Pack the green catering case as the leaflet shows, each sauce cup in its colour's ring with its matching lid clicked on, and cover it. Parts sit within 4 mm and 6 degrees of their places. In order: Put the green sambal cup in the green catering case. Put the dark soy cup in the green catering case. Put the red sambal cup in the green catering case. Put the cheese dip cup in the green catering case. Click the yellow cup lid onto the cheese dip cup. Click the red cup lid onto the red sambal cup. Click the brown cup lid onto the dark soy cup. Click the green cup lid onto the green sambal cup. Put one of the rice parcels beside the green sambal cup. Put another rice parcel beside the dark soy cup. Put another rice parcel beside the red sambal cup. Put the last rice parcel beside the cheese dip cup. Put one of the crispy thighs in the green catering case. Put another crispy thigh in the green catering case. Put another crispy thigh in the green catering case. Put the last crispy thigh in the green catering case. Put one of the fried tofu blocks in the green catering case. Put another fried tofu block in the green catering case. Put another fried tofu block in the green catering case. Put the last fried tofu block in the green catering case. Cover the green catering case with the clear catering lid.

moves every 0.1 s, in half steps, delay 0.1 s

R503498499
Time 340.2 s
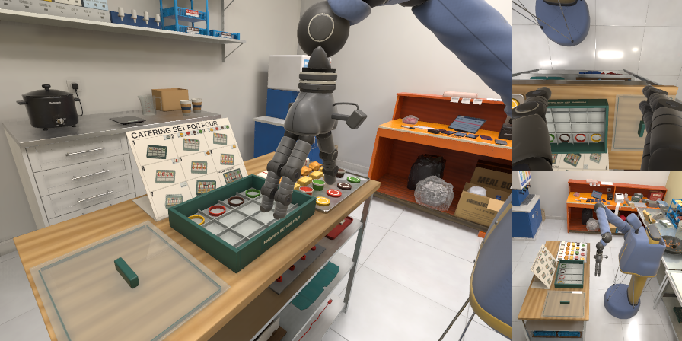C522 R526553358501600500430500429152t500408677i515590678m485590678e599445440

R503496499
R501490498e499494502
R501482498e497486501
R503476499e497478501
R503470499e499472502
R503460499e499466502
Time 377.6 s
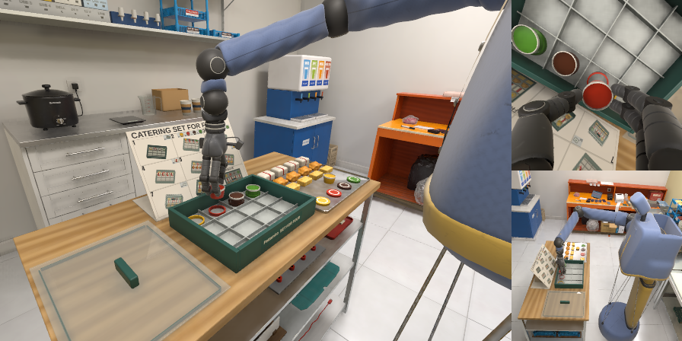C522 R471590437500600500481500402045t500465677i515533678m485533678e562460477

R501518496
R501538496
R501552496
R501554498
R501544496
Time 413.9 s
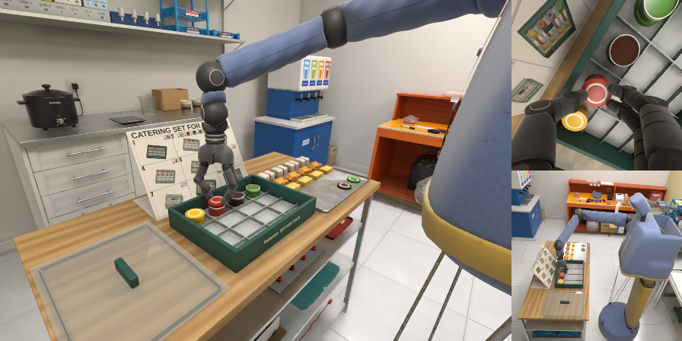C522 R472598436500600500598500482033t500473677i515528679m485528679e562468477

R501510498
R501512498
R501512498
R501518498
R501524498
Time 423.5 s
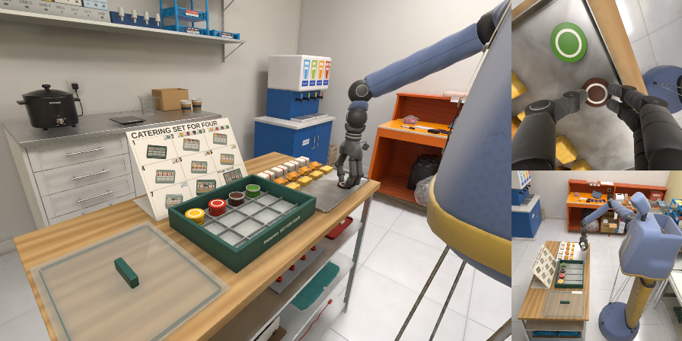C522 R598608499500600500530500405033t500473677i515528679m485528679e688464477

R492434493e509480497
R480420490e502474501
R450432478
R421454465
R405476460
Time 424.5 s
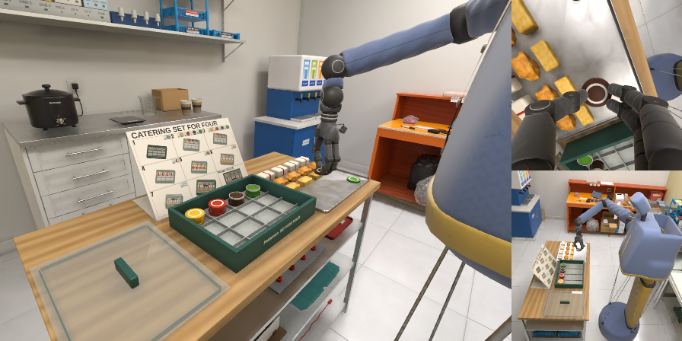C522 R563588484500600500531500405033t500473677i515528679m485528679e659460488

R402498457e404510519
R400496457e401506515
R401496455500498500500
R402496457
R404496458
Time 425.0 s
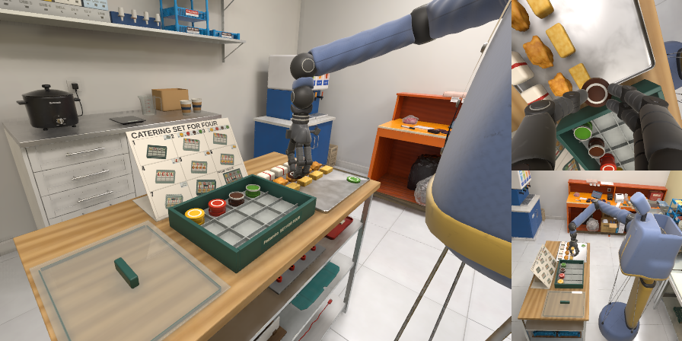C522 R538588474500600500532500405033t500473677i515528679m485528679e636462492

R404498458
R402496457e401506495
R402496457501498503500e400504490
R400496457e400506486
R402498457
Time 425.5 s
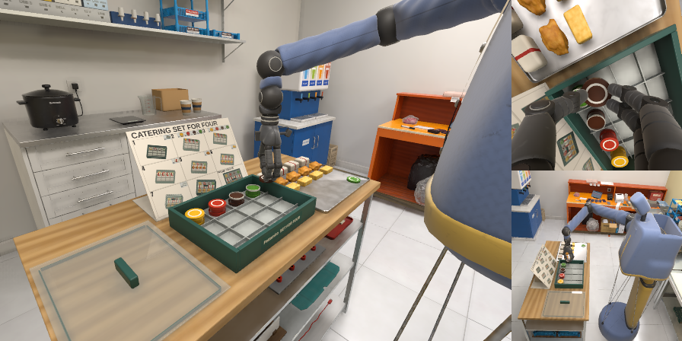C522 R507588462500600500533500405033t500473677i515528679m485528679e601464490

R412500460
R425504466
R449512476
R471518485
R490514493
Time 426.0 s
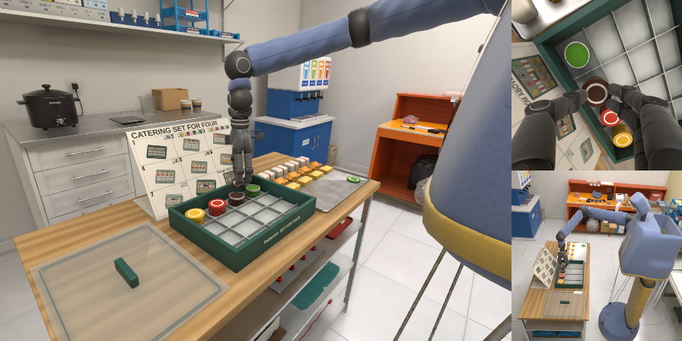C522 R487591454500600500533500405033t500473677i515528679m485528679e583468485

hold
hold
hold
hold
R499508497
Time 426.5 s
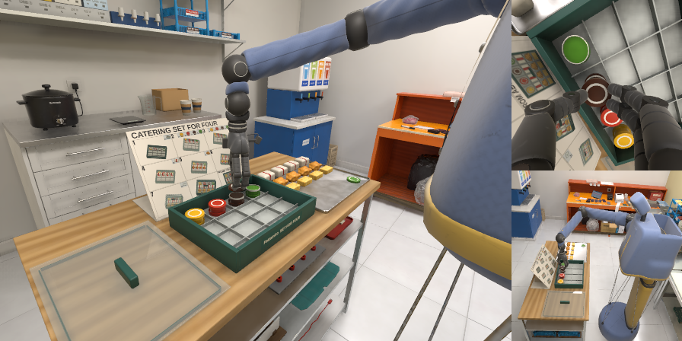C522 R486592453500600500533500405033t500473677i515528679m485528679e583468485

R499522497
R501526498
R500524500
R501518498
R501514496
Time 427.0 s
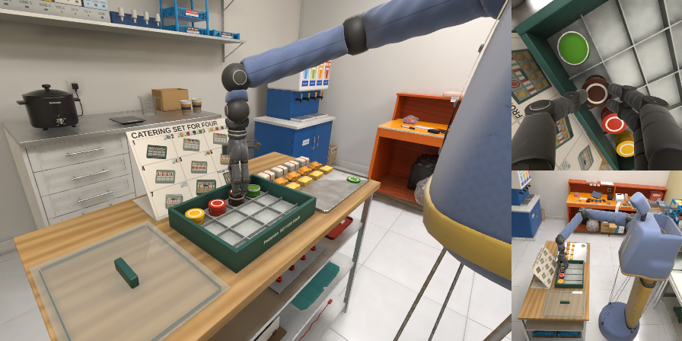C522 R486599453500600500533500405033t500473677i515528679m485528679e582472484

R499510497
R499510497
R501512498
R501518498
R501522498e491512495
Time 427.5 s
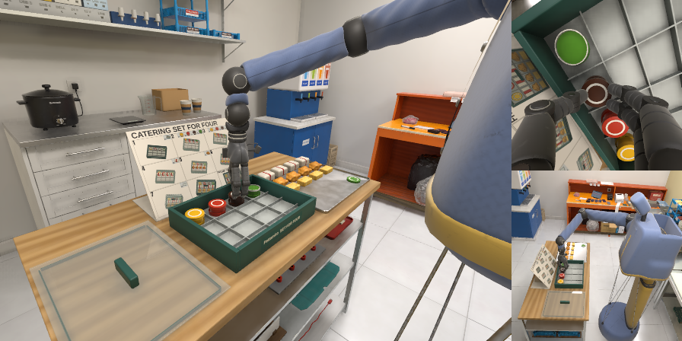C522 R486601453499600500533500406033t500473677i515528679m485529679e582474484

R501524498e491512495
R501526498e493516496
hold
hold
hold
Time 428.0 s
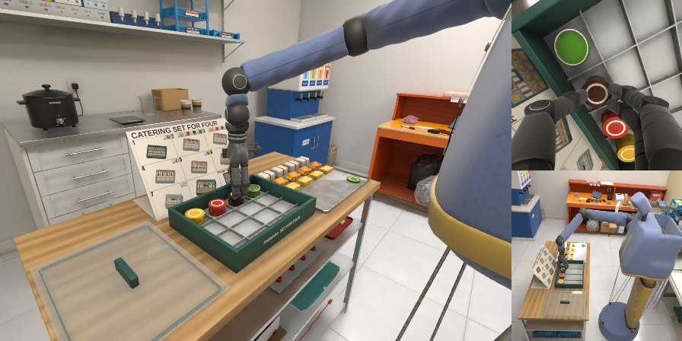C522 R486601454500600500533500405033t500474676i515529678m485529678e581473484

R501514496
R501504496
R501492496
R501482496
R501482496
R502488494
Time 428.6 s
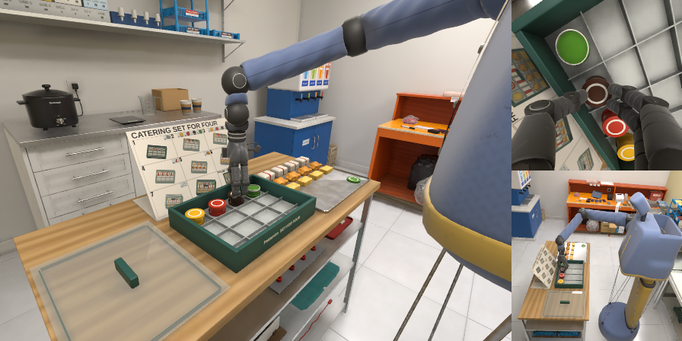C522 R486600454500600500533500405033t500473676i515529678m485529679e582473484

R502494494
hold
hold
R501502498
R501508498
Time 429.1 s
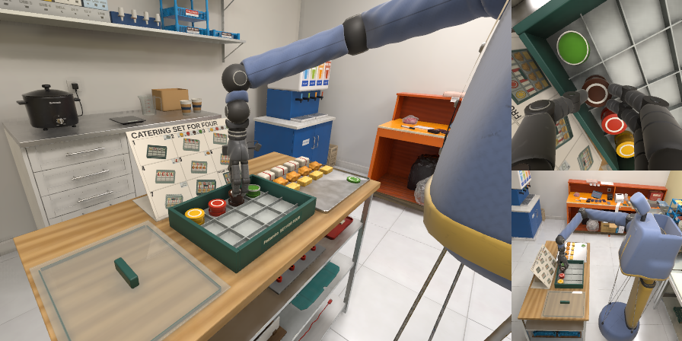C522 R486599453499600500533500405033t500473676i515529678m485529679e582472484

R501506498
R499502497
Rt500514495i500487496m500487496
Rt500502498i500497498m500497498
R501496496t500494500i500503499m500503499
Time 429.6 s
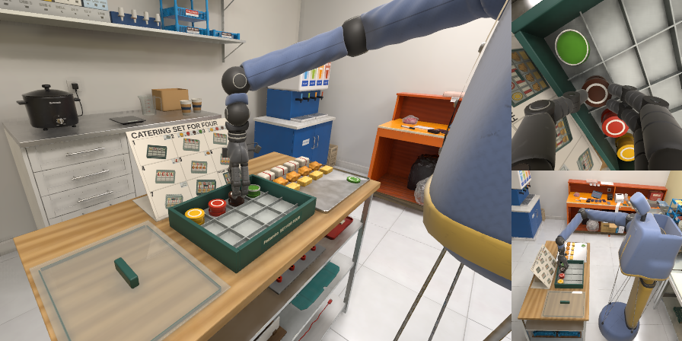C522 R486601453500600500533500405033t500473676i515529678m485529679e582473484

Rt500493500i500505500m500505500
Rt500492501i500506501
Rt500496500i500503500m500503500
Rt500499500i500501500
hold
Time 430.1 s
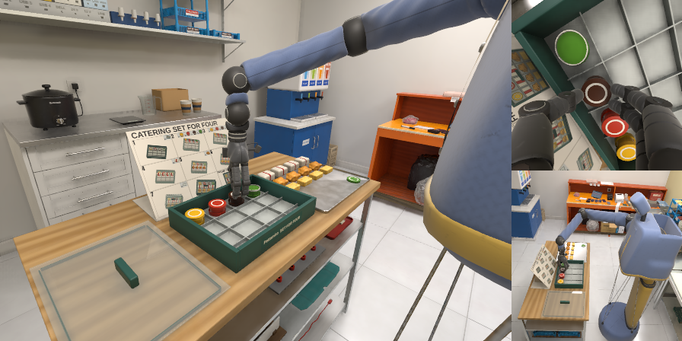C522 R486600453500600500533500405045t500465676i515533678m485533678e582473484

hold
R501494498
R501492498
R499486497
R501472496
R506456500
R530452511501502498500t500505499i500496499m500496499
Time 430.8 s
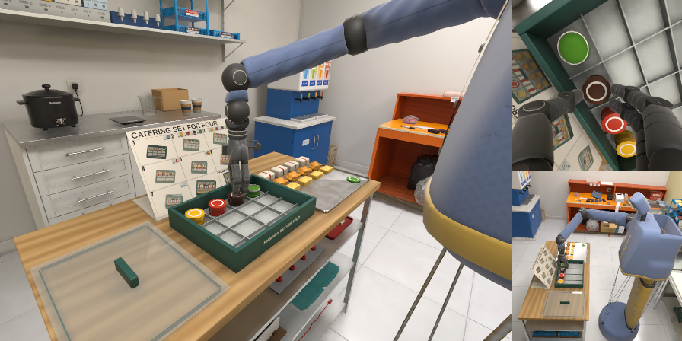C522 R487596453499600500533500405045t500466676i515533678m485533678e584470485

R557458526501506498500t500502500i500498500m500498500e555470519
R579474535500506500500t500507498i500495499m500495499
R592490541498506499500t500499501i500501501m500501501
R595498544498506499500i500501501m500501501
R595500546500506500500t500497501
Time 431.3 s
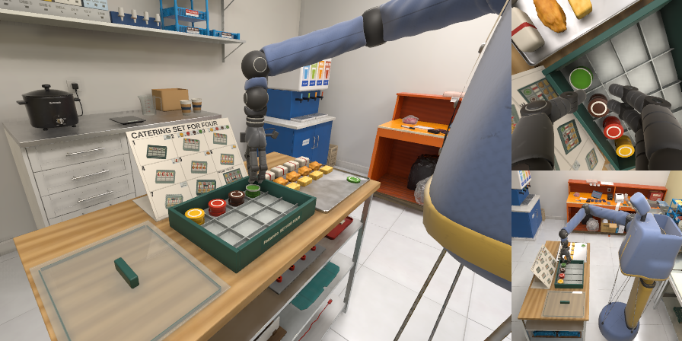C522 R506589463500600500528500404038t500470676i515530678m485530678e607465491

R593502543501506498500e598496509
R593502543501506498500e591492505
R595500544501506498500e600494502
R597500545500506500500e599496497
R595500544500506500500
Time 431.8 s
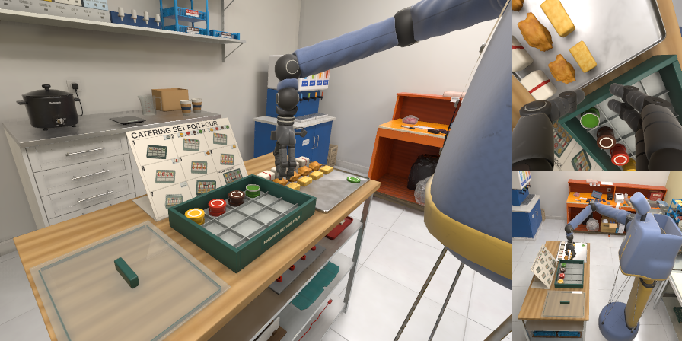C522 R532590476500600500522500403041t500468676i515531678m485531678e635463492

R595500544500506500500
R596500542500506500500
R595500544501506498500e589494483
R593500543501506498500e581494481
R593500543500506500500e582496477
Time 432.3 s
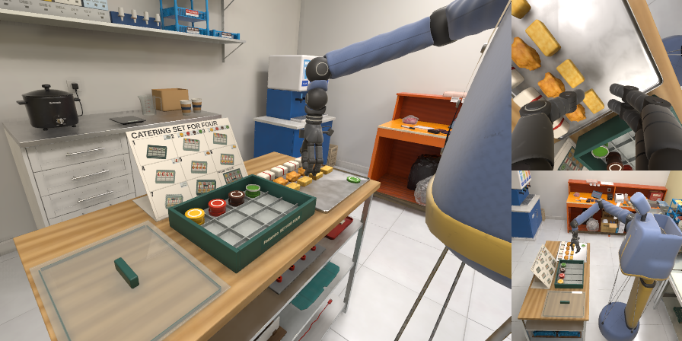C522 R557591488499600500517500402041t500468676i515531678m485531678e657462489

R595500544500506500500e585494474
R597500545500506500500
R595500544501506498500
R595500544501506498500
R595500546500506500500
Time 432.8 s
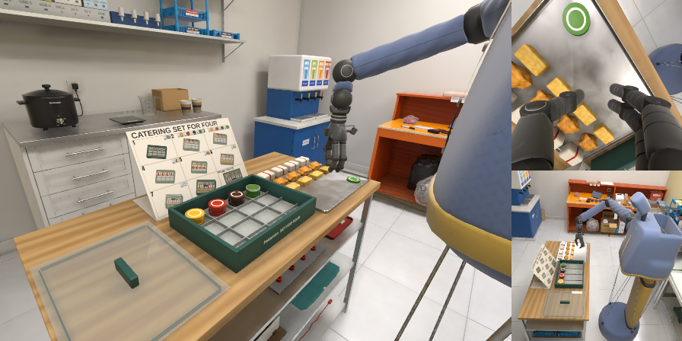C522 R586592503500600500511500401041t500468676i515531678m485531678e684460479

R593500543500506500500
R588498540503506499500
R577498534503506499500
R559500525
R543498517500502500500
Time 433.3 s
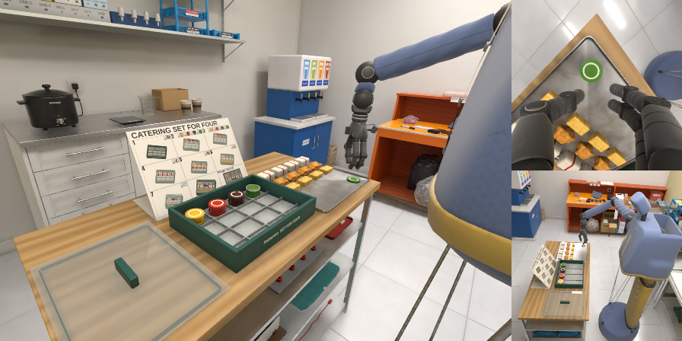C522 R608592514500600500506500400041t500468676i515531678m485531678e697460472

R522496509500502500500
hold
hold
hold
hold
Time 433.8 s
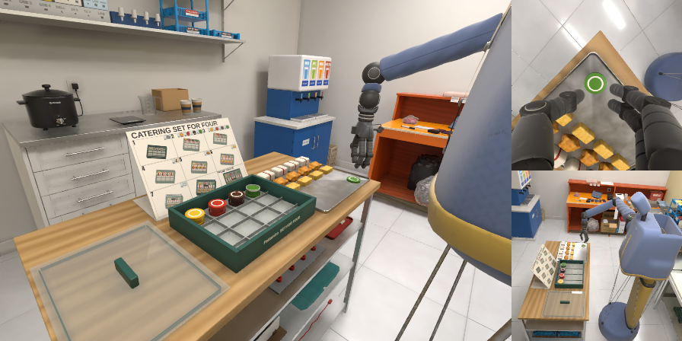C522 R614593516500600500505500400041t500468676i515531678m485531678e701460470

hold
R499512497
R498528499e487502509
R498542499e479504512
R498548499
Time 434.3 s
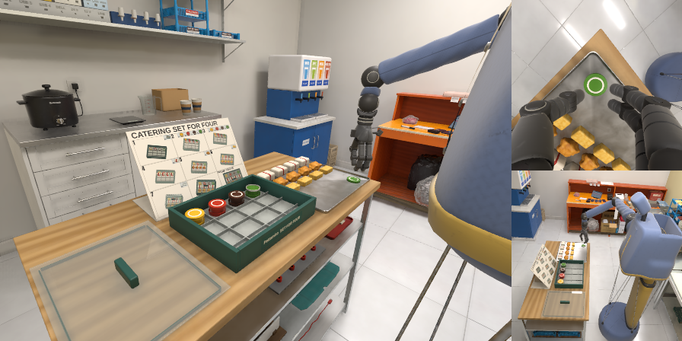C522 R614597517500600500505500400041t500468676i515531678m485531678e699460471

R501548498
R501540496
R501528496
R501516498
R499506496
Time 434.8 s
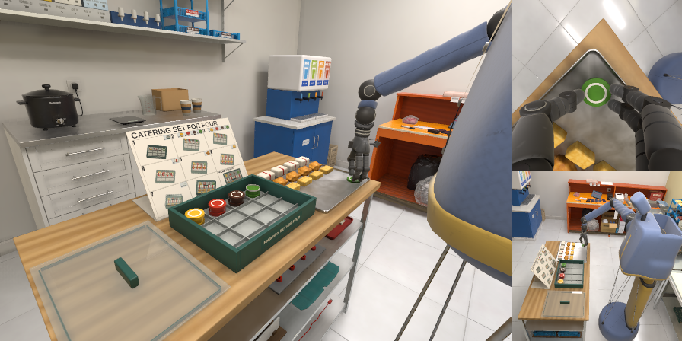C522 R614609517500600499505499400041t500468676i515531678m485531678e695463474

R499500496
hold
Rt500504501i500495500m500495500
Rt500504501i500494500m500494500
Rt500505500i500494500
Rt500507499i500500499m500500499
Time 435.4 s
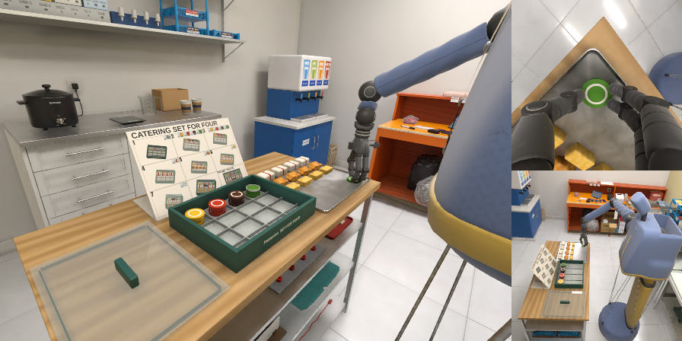C522 R614609517500600500505500400037t500469677i515529679m485529679e694463474

hold
Rt500507499
Rt500505500
Rt500503499i500497499m500497499
Rt500509497i500491498m500491498
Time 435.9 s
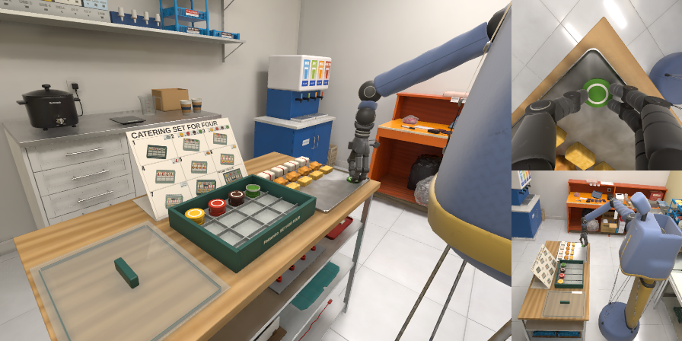C522 R613609517500600500505500400033t500475676i515530678m485530678e695463474

Rt500516493i500485496m500485496
Rt500519493i500484496m500484496
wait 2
R501496498
R501494498i500484495
R501490498
R499482496
R499468496
